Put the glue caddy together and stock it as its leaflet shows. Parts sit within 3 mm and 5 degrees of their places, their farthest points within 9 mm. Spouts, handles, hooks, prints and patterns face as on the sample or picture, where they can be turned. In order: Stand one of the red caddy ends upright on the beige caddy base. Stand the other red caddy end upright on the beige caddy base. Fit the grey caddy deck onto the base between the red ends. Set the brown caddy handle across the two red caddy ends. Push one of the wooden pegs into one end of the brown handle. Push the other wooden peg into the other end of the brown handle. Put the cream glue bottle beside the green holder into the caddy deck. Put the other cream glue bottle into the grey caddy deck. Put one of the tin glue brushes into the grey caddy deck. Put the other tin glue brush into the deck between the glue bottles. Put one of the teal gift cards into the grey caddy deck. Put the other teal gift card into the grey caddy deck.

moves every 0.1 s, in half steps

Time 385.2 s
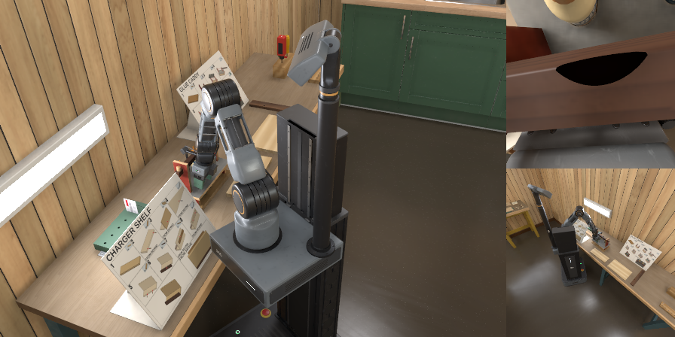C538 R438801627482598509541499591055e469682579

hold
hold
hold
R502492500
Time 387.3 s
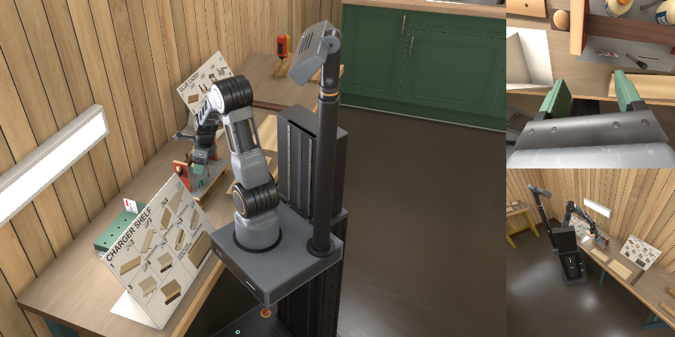C538 R439773617480598505509496600068e479668559

R453446492502462502500
R440454497504462501500
R430464499505462503500
R422476499503462503500
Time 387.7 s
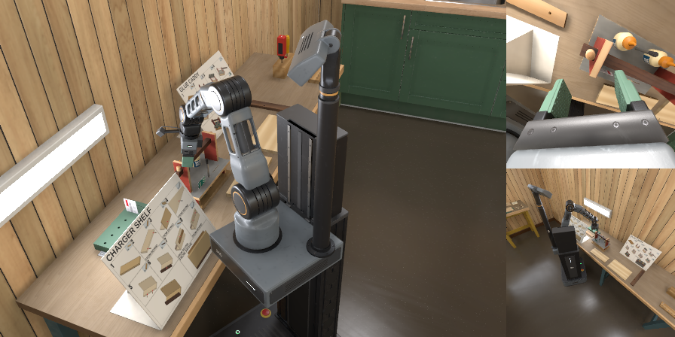C538 R426764616478598503481493598068e478668556

R416486500501462504500
R413500497500462502500
R412512493498462502500
R412524489497462503500
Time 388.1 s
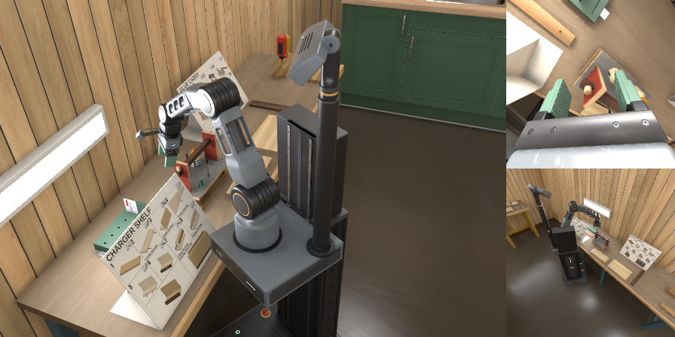C538 R407764614477597496455493589068e469672561

R411534487497462503500
R413542484496462501500
R415548484496462501500
R418552483495462503500
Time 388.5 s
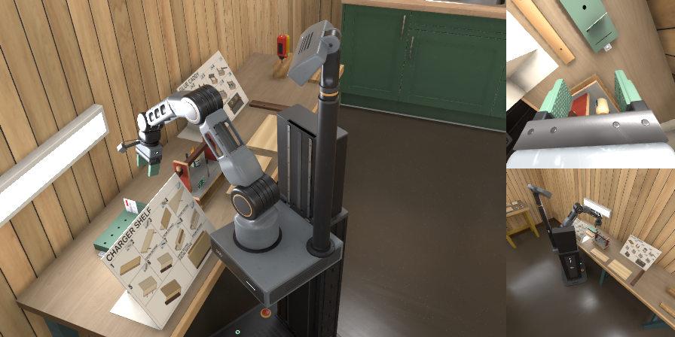C538 R389773611479597487432495573068e456681568

R422556482495462503500
R430558481495464503500
R438560481497464503500
R455556483496468501500
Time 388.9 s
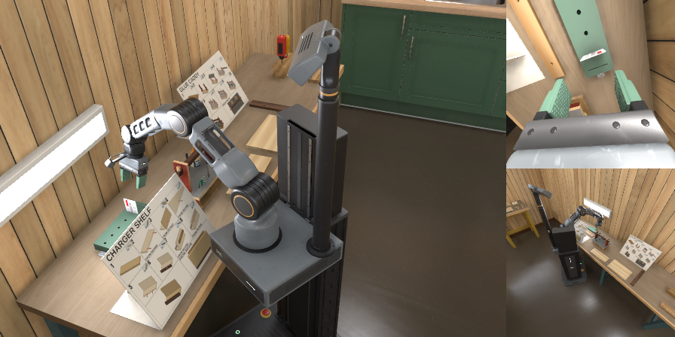C538 R375786607483596478415497552068e443694573

R470548486496472501500
R484536491496480501500
R494526493498486500500
R499514496
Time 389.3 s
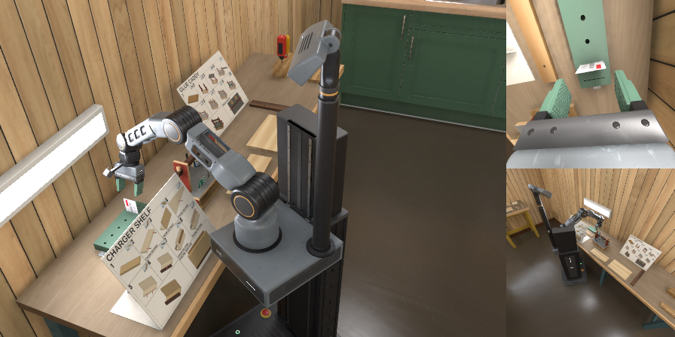C538 R372793605487596474408498540068e438702574

hold
hold
R498514498
R497530497
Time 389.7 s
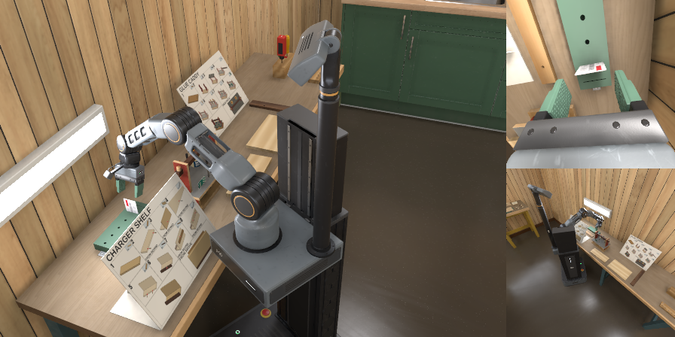C538 R372795604486596474408498540068e438703575

R497540495
R497538495500498500500
R497530495
R497520497
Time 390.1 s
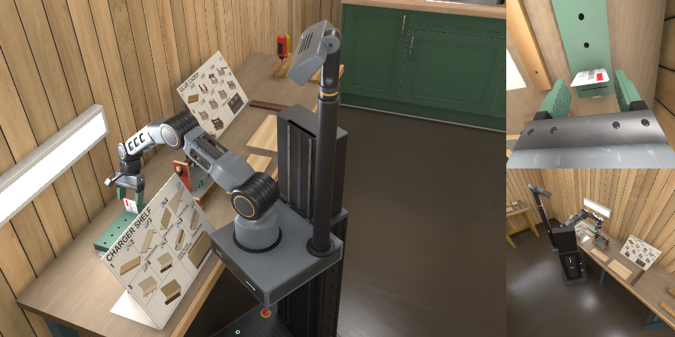C538 R371802603487596474408498539068e435707575

R500510498
hold
R500500500
R500500500500500500497
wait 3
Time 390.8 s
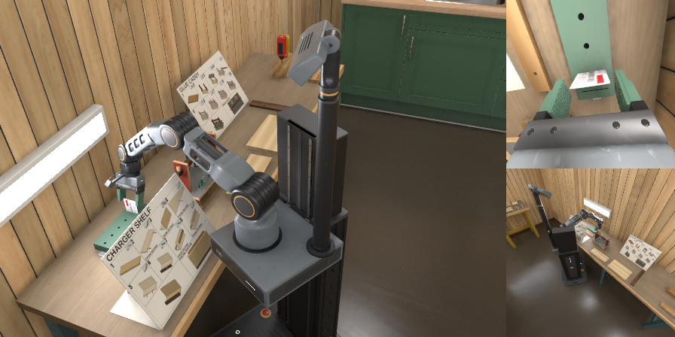C538 R371803603487596474408498539068e435708576

hold
R500500500500500500497
hold
R500500500500500500497
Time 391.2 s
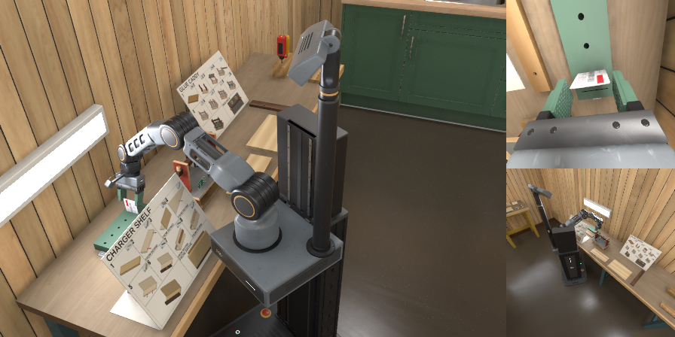C538 R371803603487596474408498539062e435708576

hold
R500500500500500500497
hold
R500500500500500500497
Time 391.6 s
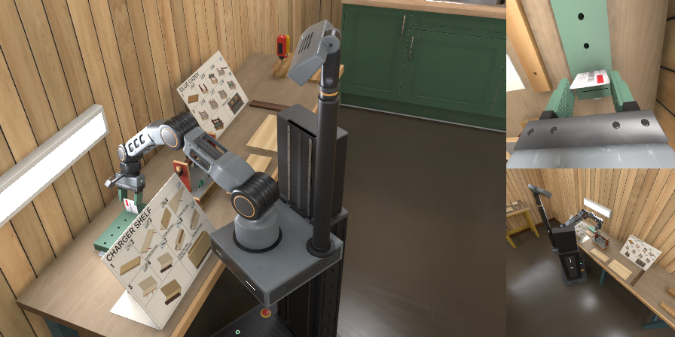C538 R371803603487596474408498539056e435708576

hold
R500500500500502500497
hold
hold
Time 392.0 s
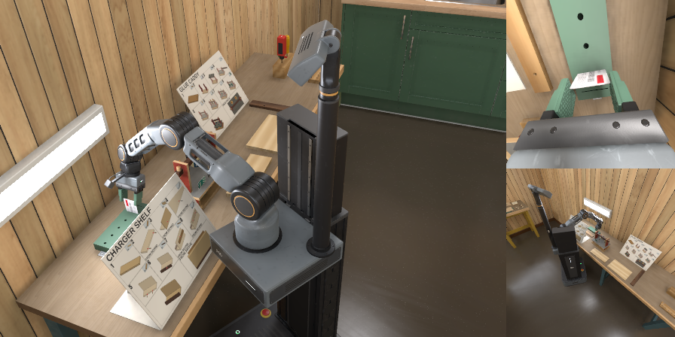C538 R371803603487596474408498540054e435708576

hold
hold
R500484500
R500468500
R500458500
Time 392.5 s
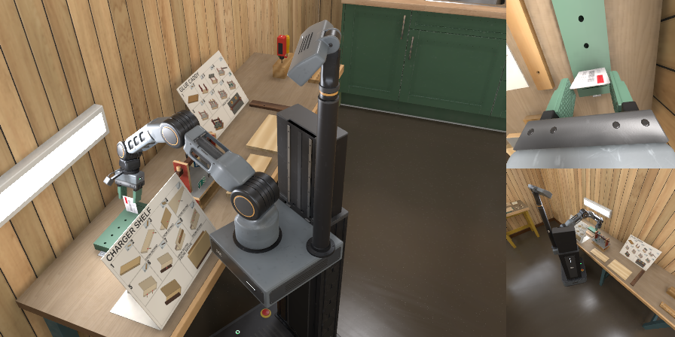C538 R371799603486596474408498540054e436706575

R502458500
R503454503502508500500
R508448508504518499500
R521438522506528501500
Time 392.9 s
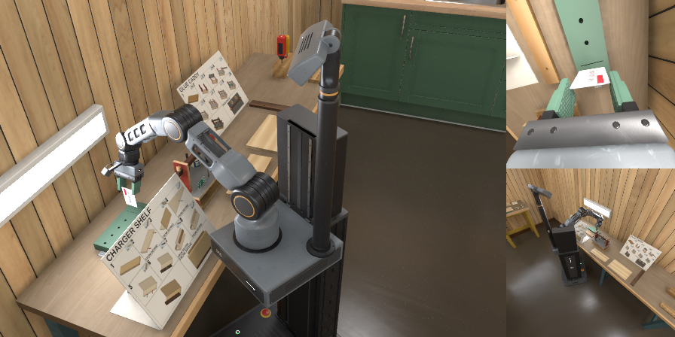C538 R372789604485596477412497548054e439699573

R537430537509534502500
R552428548511536502500
R559432555510534500500
R566436557510534500500
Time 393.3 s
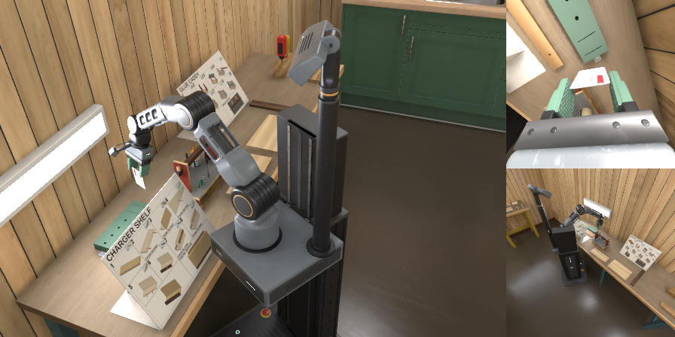C538 R383774615479597489427492568054e449687571

R569440561511534502500
R573442560511532502500
R575444559510532500500
R578446558510532500500
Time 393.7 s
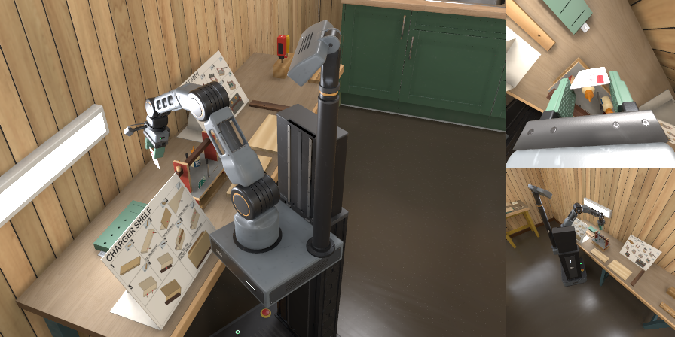C538 R399761628476597502446485583054e461679569

R581450554510532500500
R586454549510532500500
R590458544508532500500
R596466538504534499500
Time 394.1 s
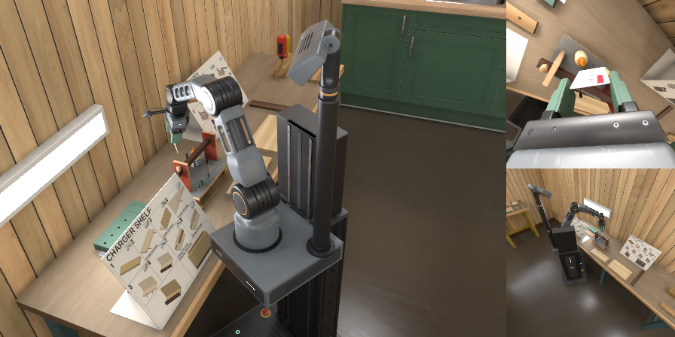C538 R417752638477596513467479592054e471673566

R601478533502536498500
R605496528501536496500
R604514526499536496500
R597534524496538499500
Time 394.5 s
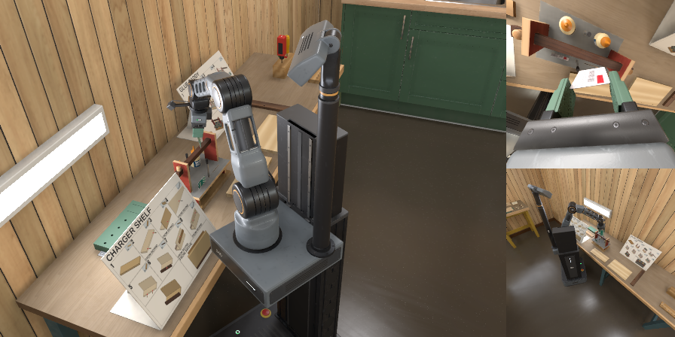C538 R439752644483597518492480598054e479670564

R587552522494538501500
R565568518493538506500
R543578517493536508500
R520584516490534510500
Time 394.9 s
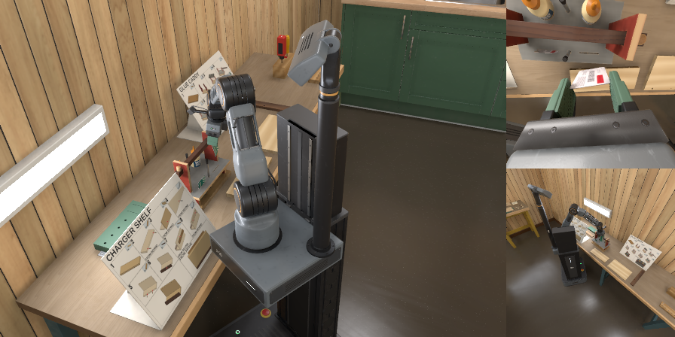C538 R452767649483597517520486597054e481672570

R503580516489532515500
R494568511491528514500
R492552508493522514500
R491536504494516511500
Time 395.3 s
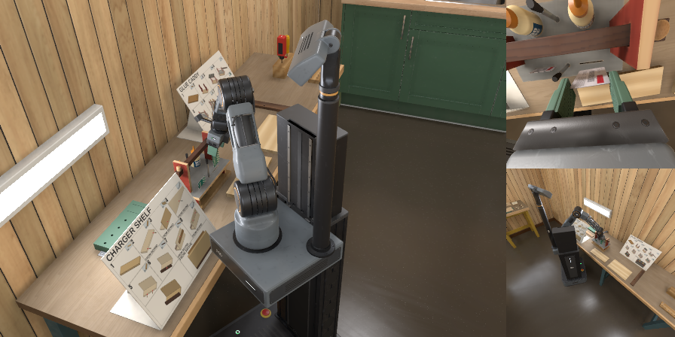C538 R451780651476596514538496592054e480678579

R495524503495512507500
R496512501497506505500
hold
R500500500
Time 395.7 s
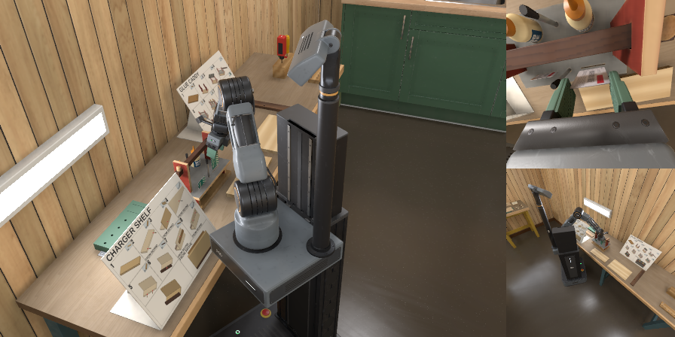C538 R450783651474596513542499591054e480680581

hold
hold
R498510502502500500500
R499520504
R498522502
